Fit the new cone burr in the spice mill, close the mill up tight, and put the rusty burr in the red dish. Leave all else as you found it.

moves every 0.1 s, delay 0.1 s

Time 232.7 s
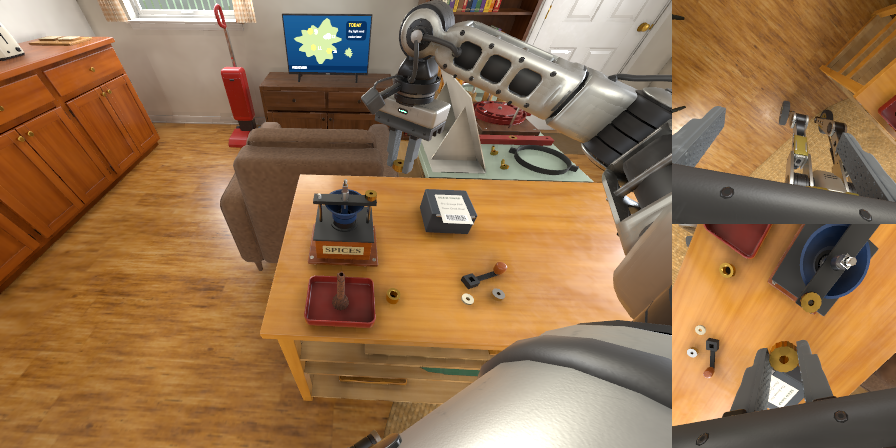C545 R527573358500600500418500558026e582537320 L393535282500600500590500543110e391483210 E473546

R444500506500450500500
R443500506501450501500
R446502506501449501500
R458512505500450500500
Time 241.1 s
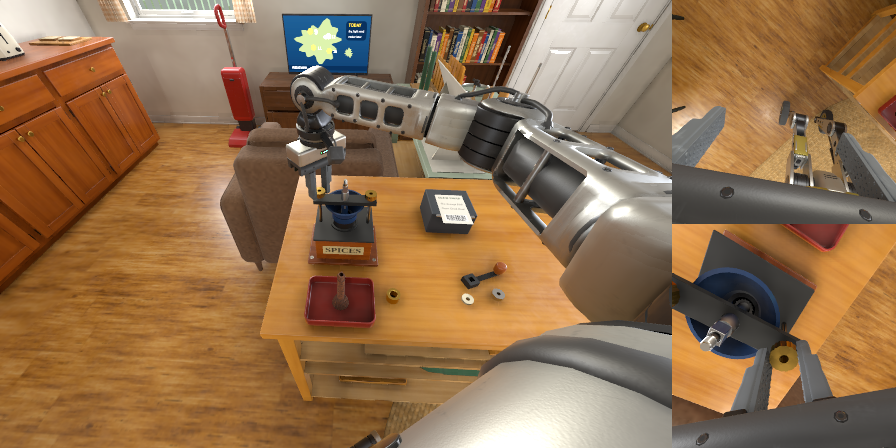C545 R492594362500600500414500449026e555542328 L393535282500600500590500543110e391483210 E473546

R500500500500558500500
R500500500500560500500
R500500500500560500500
R500500500500560500500e499506499
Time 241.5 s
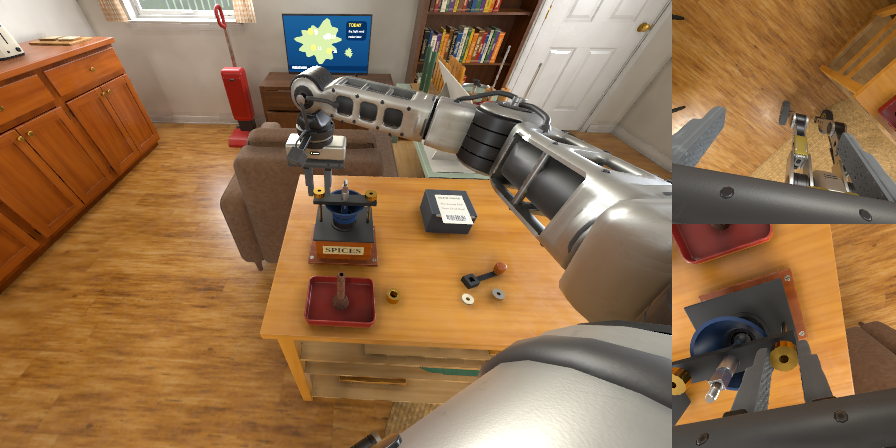C545 R492594362500600500406500534026e555544327 L393535282500600500590500543110e391483210 E473546

R500500500500560500500
R500500500500560500500
R500500500500560500500
R500500500500560500500
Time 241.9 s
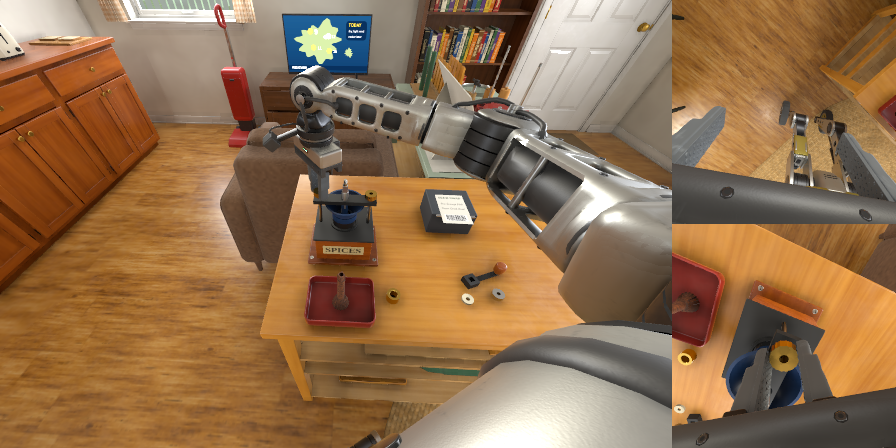C545 R492594362500600500467500594026e554546327 L393535282500600500590500543110e391483210 E473546

R500500500500560500500
R500500500500560500500
R500500500500560500500
R500500500500560500500
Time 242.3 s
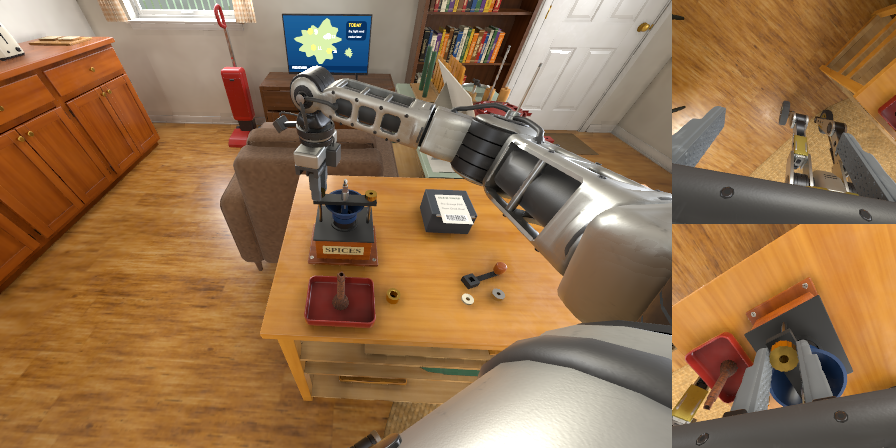C545 R492594362500600500553500585026e554548327 L393535282500600500590500543110e391483210 E473546

R500500500500560500500
R500500500500560500500
R500500500500560500500e498509498
R500500500500560500500
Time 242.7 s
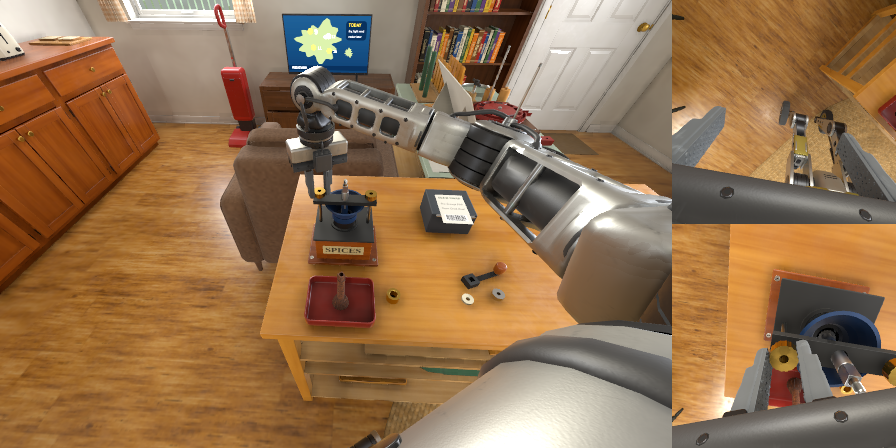C545 R492594362500600500599500511026e553550326 L393535282500600500590500543110e391483210 E473546

R500500500500560500500
R500500500500560500500
R500500500500560500500
R500500500500560500500
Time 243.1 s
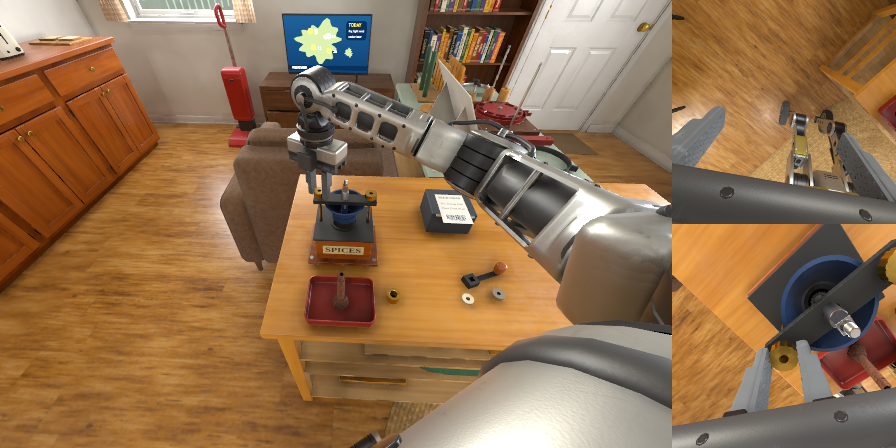C545 R492594362500600500571500429026e552553326 L393534282500600500590500543110e391483210 E473546

R500500500500560500500
R500500500500556500500
R500500500500535500500
R500500500500513500500
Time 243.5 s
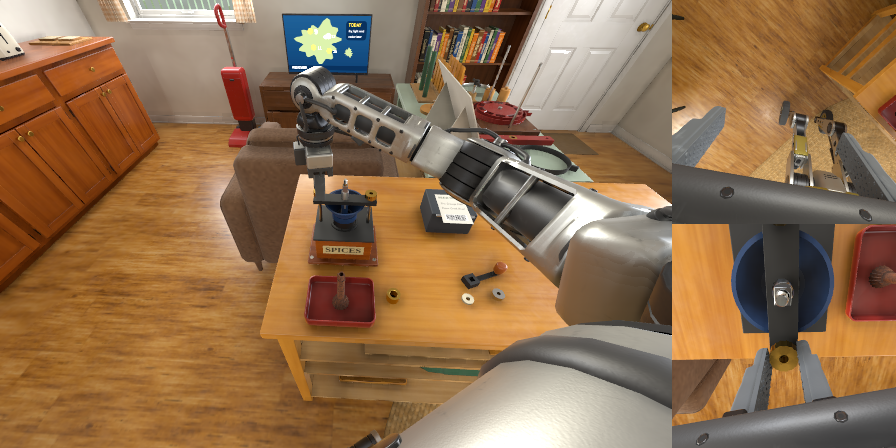C545 R492594362500600500504500400026e552555325 L393534282500600500590500543110e391483210 E473546

hold
hold
R500500500500500500510
R500500500500500500508
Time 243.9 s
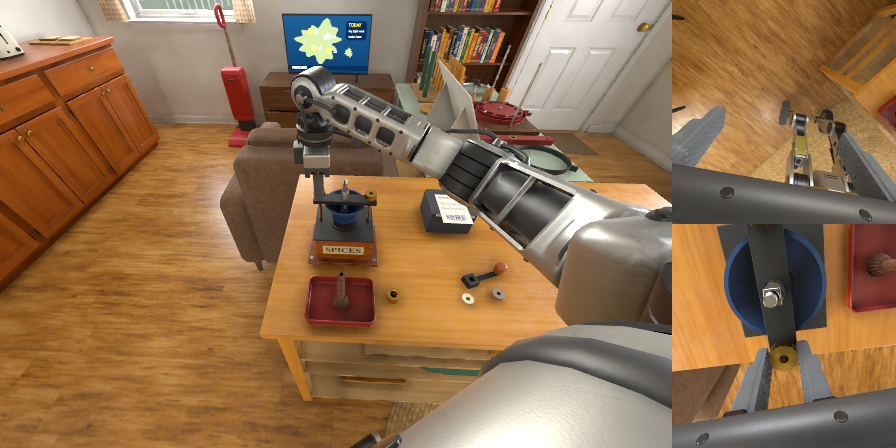C545 R492594362500600500502500400036e551555325 L393534282500600500590500543110e391483210 E473546

hold
hold
R500500500500496500500
R500500500500475500500
R500500500500453500500
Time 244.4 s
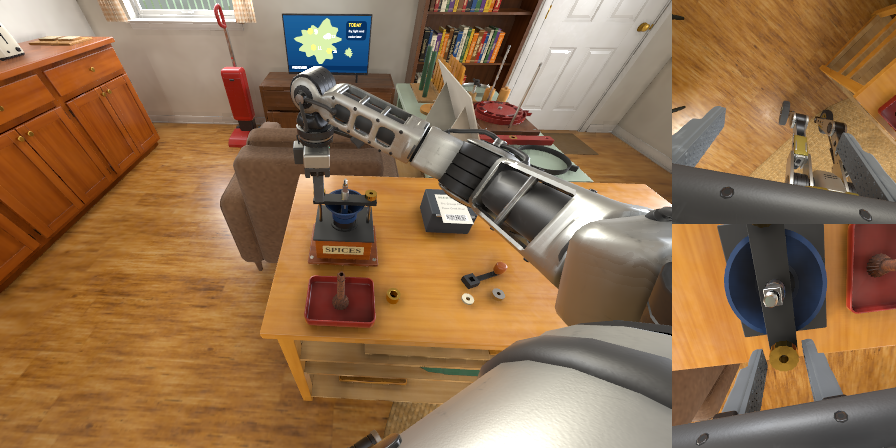C545 R492594362500600500509500400034e552555325 L393534282500600500590500543110e391483210 E473546

R500500500500442500500
R500500500500440500500
R500500500500440500500
R500500500500440500500
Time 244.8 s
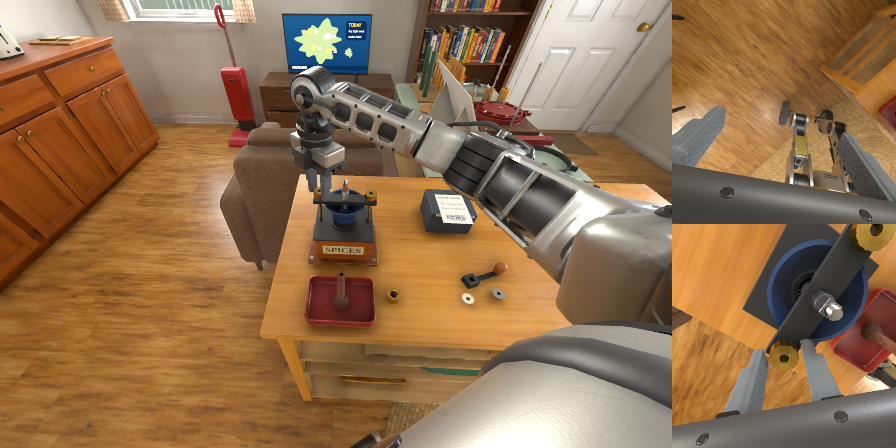C545 R492594362500600500581500441034e553552326 L393534282500600500590500543110e391483210 E473546

R500500500500440500500
R500500500500440500500
R500500500500440500500
R500500500500440500500
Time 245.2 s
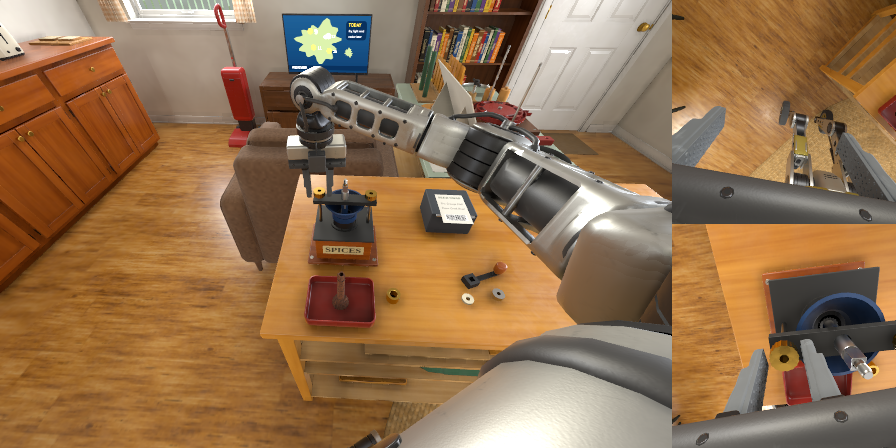C545 R492594362500600500596500527034e554549327 L393534282500600500590500543110e391483210 E473546

R500500500500440500500
R500500500500441500500
R500500500500441500500
R500499501500440500500
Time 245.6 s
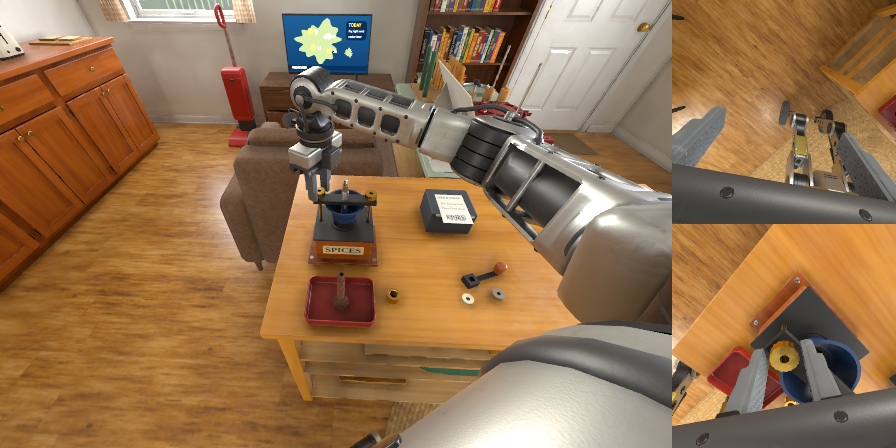C545 R492594362500600500540500592034e554547327 L393534282500600500590500543110e391483210 E473546

R500500500500440500500
R500500500500440500500
R500500500500440500500
R500500500500440500500
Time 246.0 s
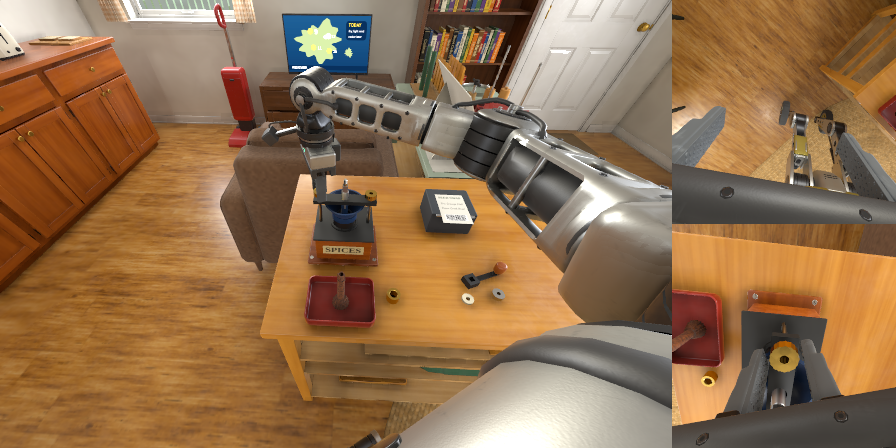C545 R492594362500600500453500588034e555545327 L393534282500600500590500543110e391483210 E473546

R500500500499440500500
R500500500499440500500
R500500500500440500500
R500500500500440500500
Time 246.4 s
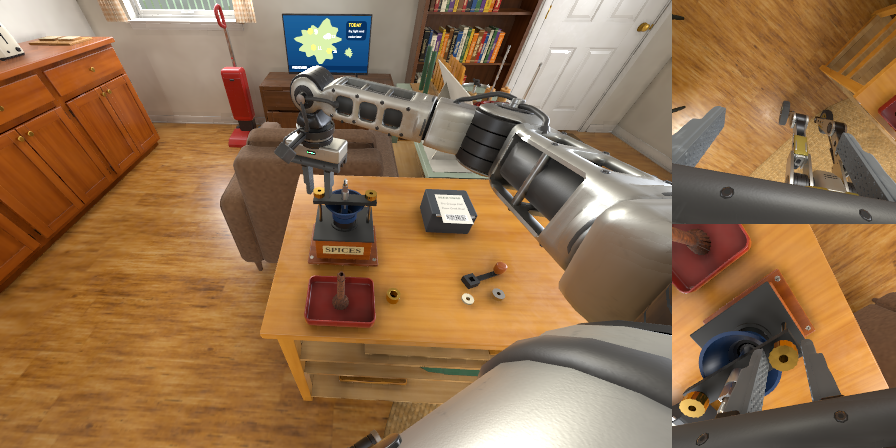C545 R492594362500600500402500519034e555543328 L393534282500600500590500543110e391483210 E473546

R500500500500440500500
R500500500500444500487
R500500500500465500500
R500500500500487500500
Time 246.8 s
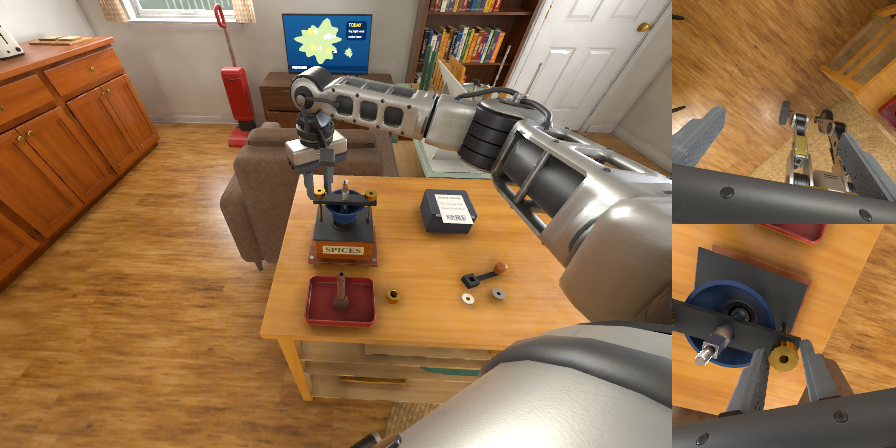C545 R492594362500600500420500440026e555542328 L393534282500600500590500543110e391483210 E473546

hold
R500500500500504500500
R500500500500525500500
R500500500500548500500
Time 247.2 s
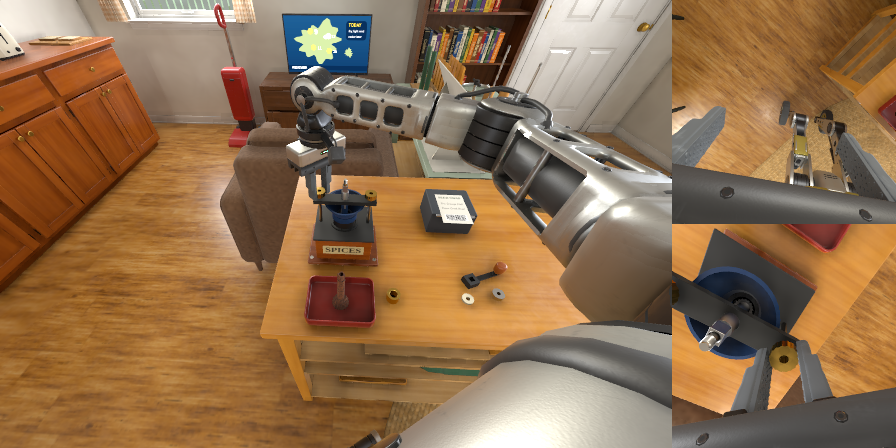C545 R492594362500600500419500442026e555542328 L393534282500600500590500543110e391483210 E473546

R500500500500558500500
R500500500500560500500
R500500500500560500500
R500500500500560500500e499506499
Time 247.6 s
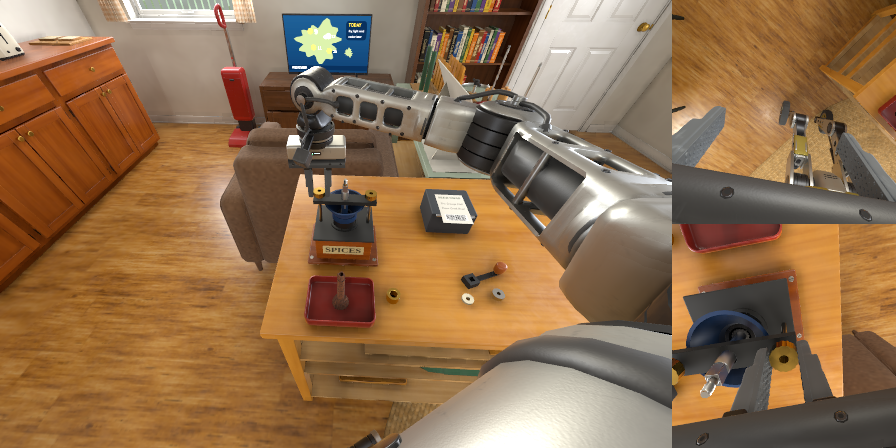C545 R492594362500600500403500523026e555544328 L393534282500600500590500543110e391483210 E473546

R500500500500560500500
R500500500500560500500
R500500500500560500500
R500500500500560500500
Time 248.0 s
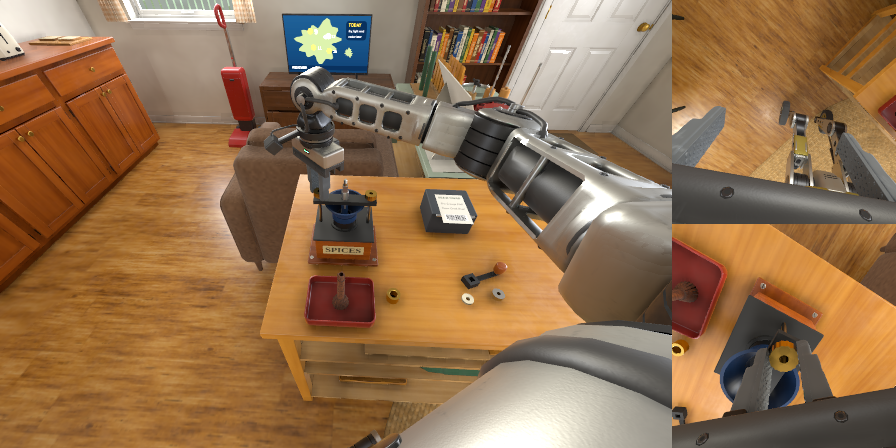C545 R492594362500600500457500590026e555546327 L393535282500600500590500543110e391483210 E473546

R500500500500560500500
R500500500500560500500
R500500500500560500500
R500500500500560500500
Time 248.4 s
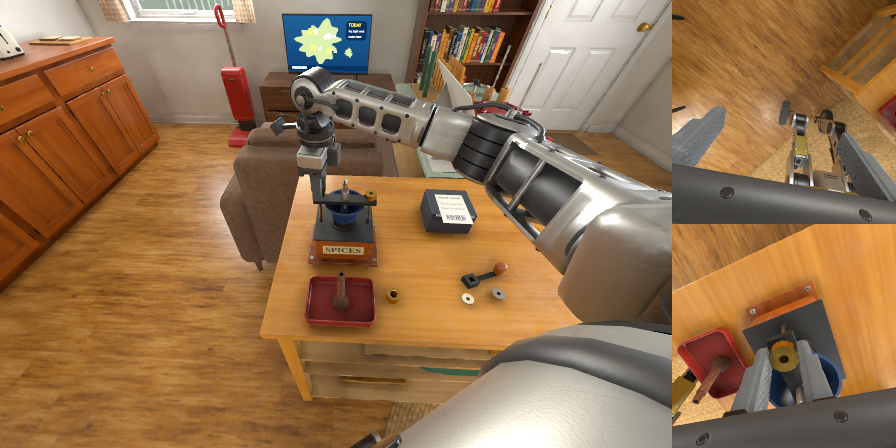C545 R492595362500600500544500590026e554548327 L393535282500600500590500543110e391483210 E473546

R500500500500560500500
R500500500500560500500
R500500500500560500500e497509498
R500500500500560500500
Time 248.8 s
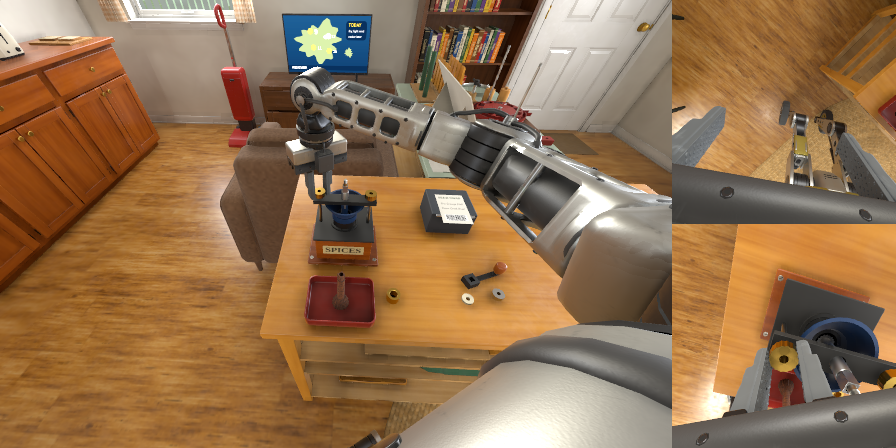C545 R492595362500600500597500522026e553550326 L393535282500600500590500543110e391483210 E473546

R500500500500560500500
R500500500500560500500
R500500500500560500500
R500500500500560500500
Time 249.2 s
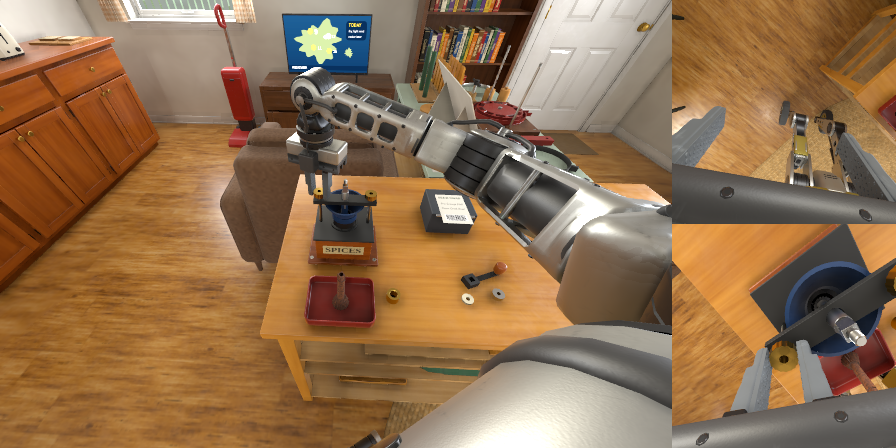C545 R492595362500600500578500438026e552553326 L393535282500600500590500543110e391483210 E473546

R500500500500560500500
R500500500500556500510
R500500500500535500508
R500500500500513500500
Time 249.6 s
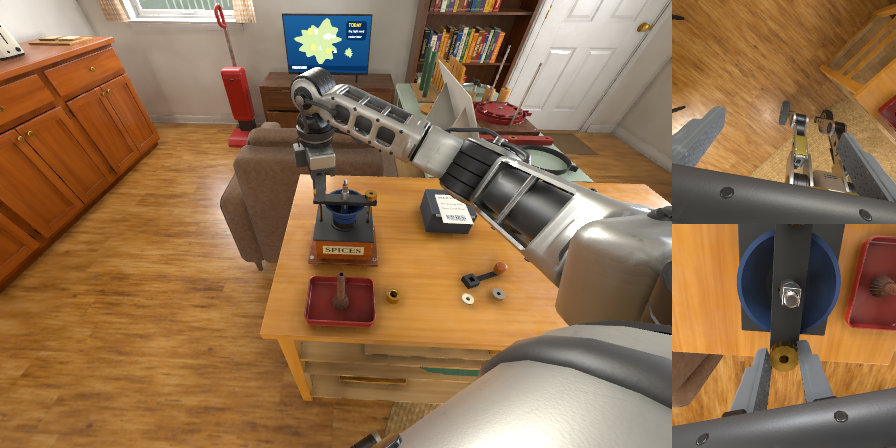C545 R492595363500600500507500400036e551556325 L393535282500600500590500543110e391483210 E473546

hold
R500500500500496500500
R500500499500475500500
R500500500500452500500
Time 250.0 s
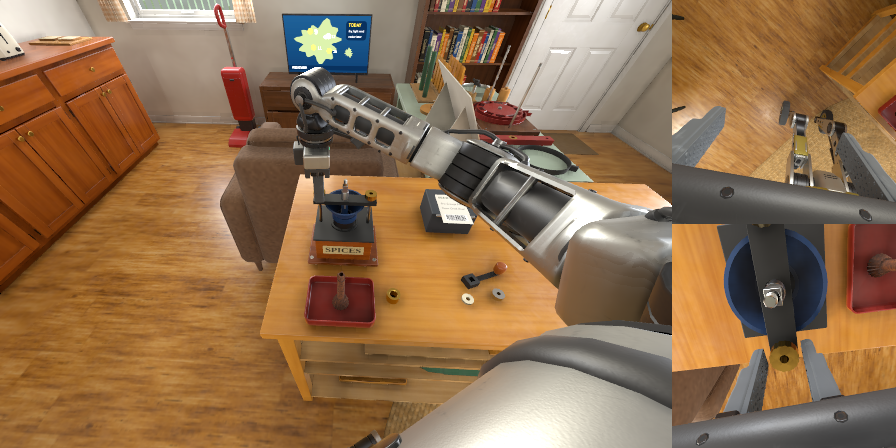C545 R492595362500600500509500400034e552555325 L393535282500600500590500543110e391483210 E473546

R500500500500442500500
R500500500500440500500
R500500500500440500500
R500500500500440500500
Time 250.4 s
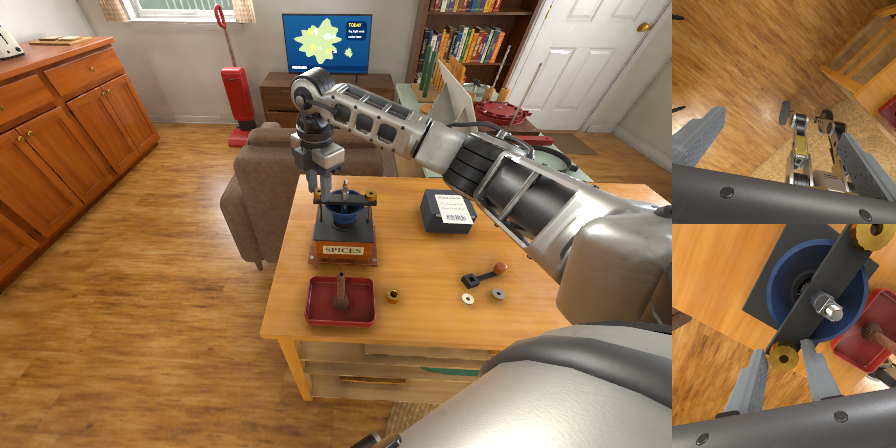C545 R492595362500600500581500441034e553552326 L393535282500600500590500543110e391483210 E473546

R500500500500440500500
R500500500500440500500
R500499500500440500500
R500500500500440500500
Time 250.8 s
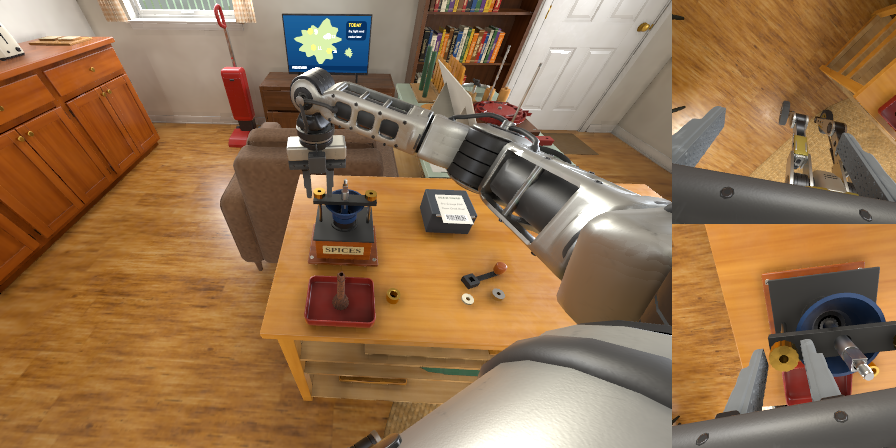C545 R492595362500600500596500527034e554549327 L393535282500600500590500543110e391483210 E473546

R500500500500440500500
R500500501500440500500
R500500500500440500500
R500500500500441500500
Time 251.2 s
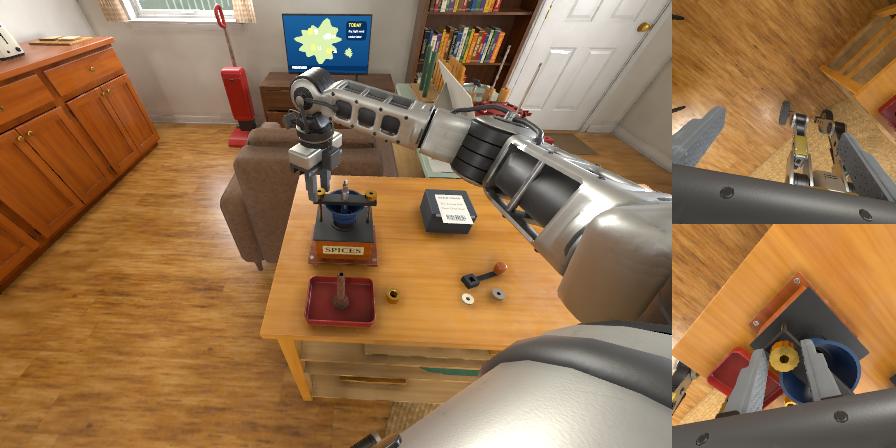C545 R492595362500600500539500592034e554547327 L393535282500600500590500543110e391483210 E473546

R500500500500440500500
R500500500500440500500
R500500500500440500500
R500499500500440500500
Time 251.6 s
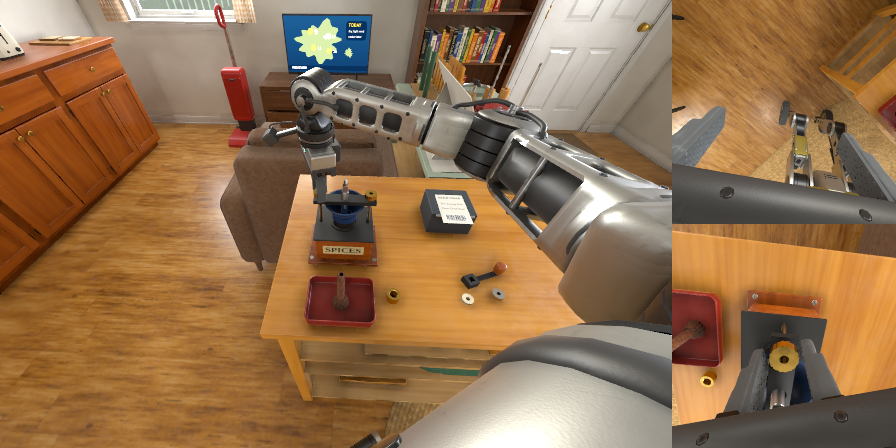C545 R492595362500600501453500588034e555545327 L393535282500600500590500543110e391483210 E473546

R500500500500440500500
R500500500500440500500
R500500500500440499500
R500500500500440499500
